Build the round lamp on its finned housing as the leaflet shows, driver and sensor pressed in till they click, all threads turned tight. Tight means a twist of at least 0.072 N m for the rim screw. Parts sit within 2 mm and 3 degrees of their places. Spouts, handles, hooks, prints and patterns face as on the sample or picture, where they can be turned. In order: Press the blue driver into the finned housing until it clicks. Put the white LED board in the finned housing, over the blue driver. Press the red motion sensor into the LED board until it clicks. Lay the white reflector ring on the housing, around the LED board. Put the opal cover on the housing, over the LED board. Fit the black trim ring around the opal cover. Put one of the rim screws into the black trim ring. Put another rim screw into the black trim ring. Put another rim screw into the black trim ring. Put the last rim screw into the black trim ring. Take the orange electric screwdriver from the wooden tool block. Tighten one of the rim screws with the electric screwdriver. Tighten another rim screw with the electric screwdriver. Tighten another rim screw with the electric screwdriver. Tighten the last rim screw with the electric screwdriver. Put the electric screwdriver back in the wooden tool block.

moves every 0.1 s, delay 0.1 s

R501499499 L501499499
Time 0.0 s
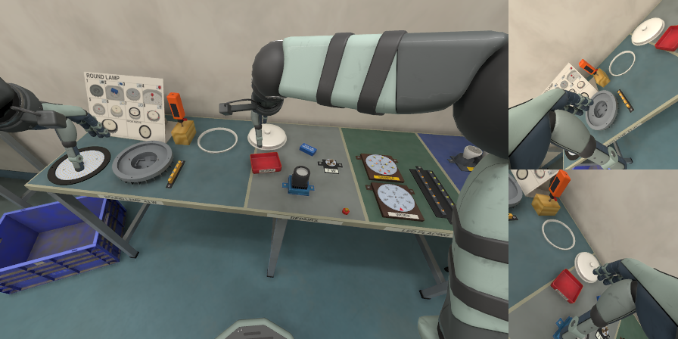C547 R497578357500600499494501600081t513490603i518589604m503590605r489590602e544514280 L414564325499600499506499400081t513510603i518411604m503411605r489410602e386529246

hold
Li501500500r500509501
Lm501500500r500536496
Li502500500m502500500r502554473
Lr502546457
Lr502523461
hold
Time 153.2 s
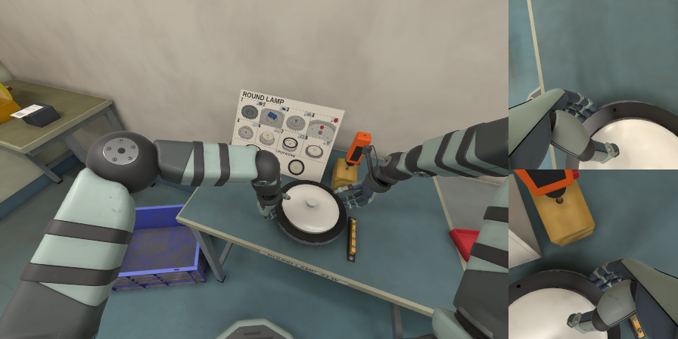C547 R566632343424564513565576505056t512505604i518573605m503574605r490574602e576527287 L515632336568566533566426513056t513495604i517426605m503426605r490426602e448550301

R497500499 L502499499
R497501499499500501500 L502500499499500499500
L502501499
R497501499499500500500 L501501499
R498500499499500500500 L500500499500500498500
R499500499r499499500 L499499499
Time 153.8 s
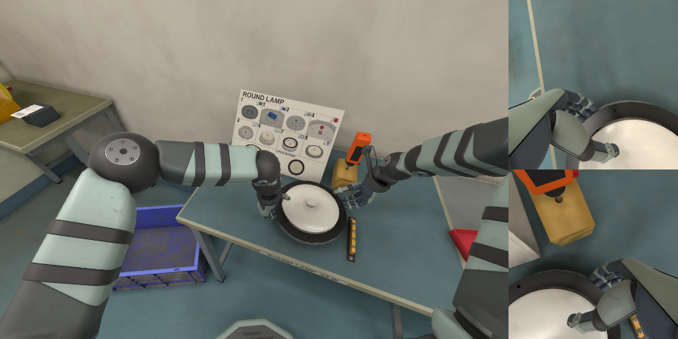C547 R566632344425564512565576504056t512505604i518573605m503573605r490574602e576528287 L515633336568566532566426514056t513495604i517426605m503427605r490427602e448551301

R500500499 L499499499
R501499499 L498498499m499503500r499500500
R501499499m499497500 L497498499r500499500
R502499499r500501500 L496498499m500501500
R503498499m500499500 L495498498e496502501
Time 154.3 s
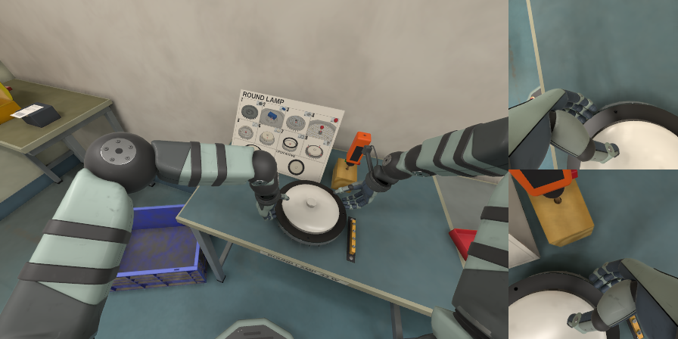C547 R566632344424564512565576504055t512505604i518573605m503571605r489573602e576528288 L514633336569565532565425514055t513495604i517426605m503429605r489427602e446551301

R504496499m500501500 L495496498r500499500e496502501
R504492499m501503500 L495493498m500497500
R503489499m501504500 L495490498
R502485499 L496486498m500497500
R501483499 L497484499
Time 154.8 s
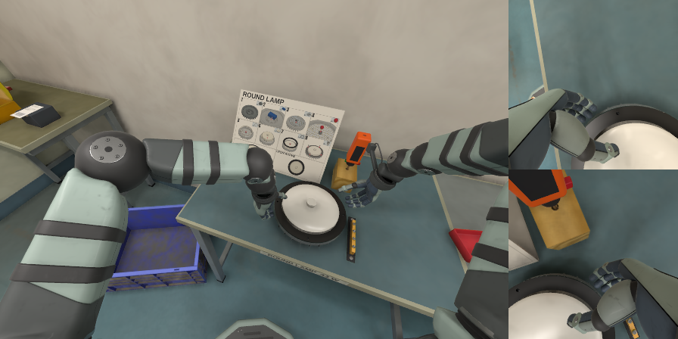C547 R569630344424564512565576503055t512505604i518573605m503572605r489574602e577527286 L512630335569565532565425514056t513495604i517426605m503428605r489426602e443550301

R500489499 L498489499
R500496499
L499499499
hold
hold
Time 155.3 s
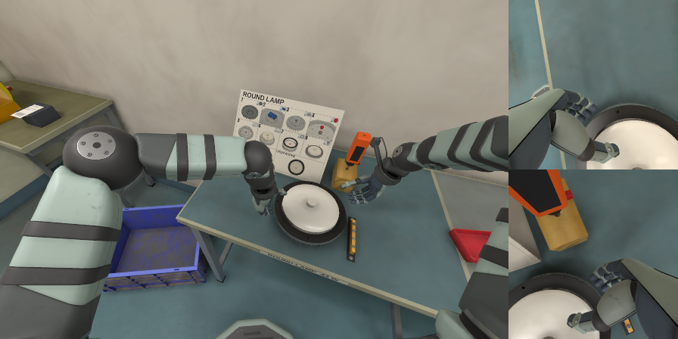C547 R570625344424564512565576503056t512505604i518573605m504574605r489574602e577525284 L512626336569565532565425514056t513495604i517426605m503426605r489426602e443547300

hold
R498499498 L498499498
R497499499 L497499499
L498499499
hold
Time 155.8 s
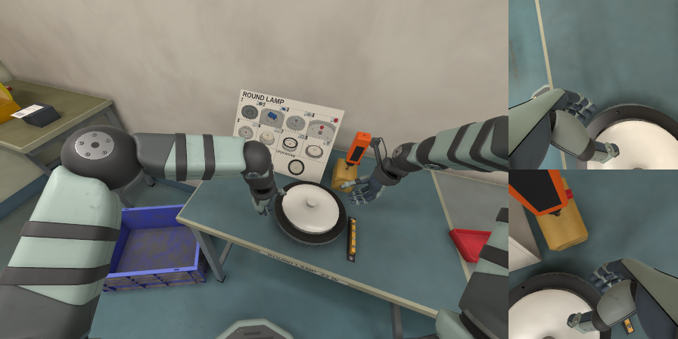C547 R569626344424564512565576503056t512505604i518573605m504574605r489574602e576525284 L511626335569565532565425514056t513495604i517426605m503426605r489426602e442547300

hold
Ri499501500m500499500
R499498498t500497501i498505501m500489497r501495499
Rt501491500i497510500m500471483r501477492
Rt500487499i496513499m501467468r502462472
Rt500488498i496510498m502475465r502466460
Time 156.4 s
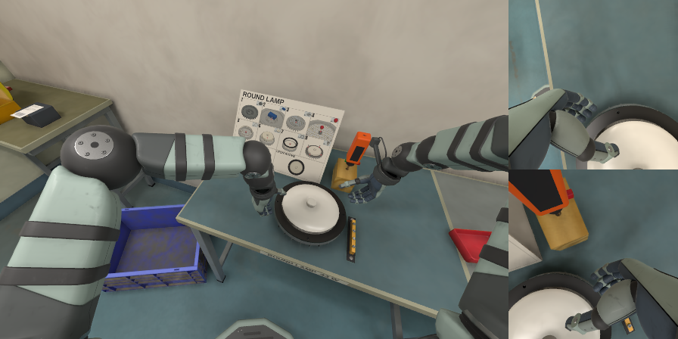C547 R569625344424564512565576503055t513499605i516581606m503554596r490560598e576525284 L511626335569565532565425514056t513495604i517426605m503426605r489426602e442547300

Rr502482466
hold
Rm500499494r500499493
Ri500503499r500500495
Rm500500497r500501496
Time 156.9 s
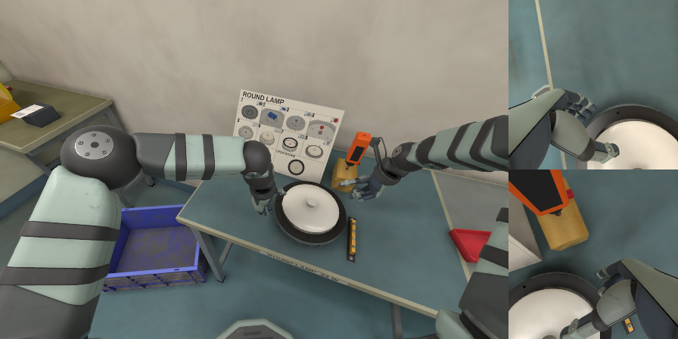C547 R569625344424564512565576503059t512490603i512586605m505536565r492533559e576525284 L511626335569565532565425514056t513495604i517426605m503426605r489426602e442547300

hold
Rm500500499
hold
Rt500507502i500499501 L498499499
R499499498502497499500t500510502i500495502 L493498498
R499500496503493499500t500513501i500492501 L487497497
R499499494505489498500t500512500i500490501 L478496496
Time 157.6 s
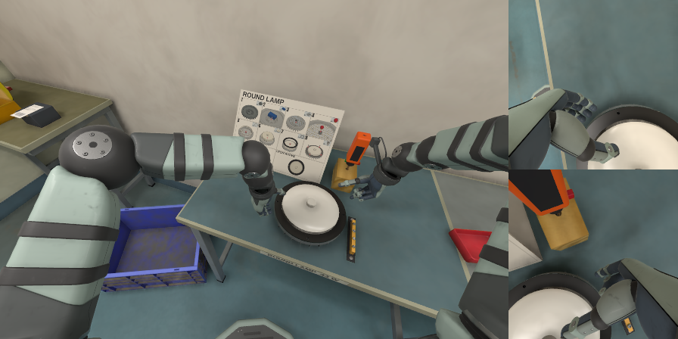C547 R569625344424564511565576505055t512494604i512587604m505536562r492534556e576524284 L510626335569565532565425514056t513495604i517426605m503426605r489426602e441547300

R499499493506487498500t500510499i500489500 L469495496
R498499493508485497500t500509500i500490500 L460493495
R499499492508484497500t500510500i500489500 L454492493
R499499492508484497500t500511500i500489500 L451492493
R499500492508484497500t500511500i500489500 L450491494
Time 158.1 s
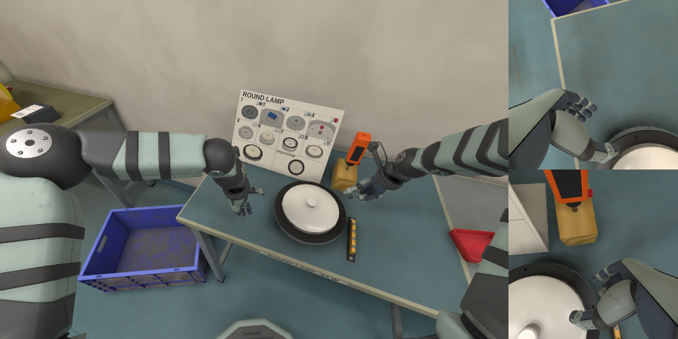C547 R569626340426567500564571530031t512510604i513571605m505536562r492534556e576523283 L493623333569565532564425514056t513495604i517426605m503426605r489426602e424544296

R499500492508483497500t500509500i500489500 L451491493e458500481
R499499492507484498500t500509500i500489500 L452492493e459502479
R499499492508484498500t501500500i500497500 L451492494e462502477
R499499492508484497500t501510497i502489497m500500499r500500498 L451491494e464502474
R499500491508484497500t500501500i500498500m500501500r500499500 L451491493e468504473
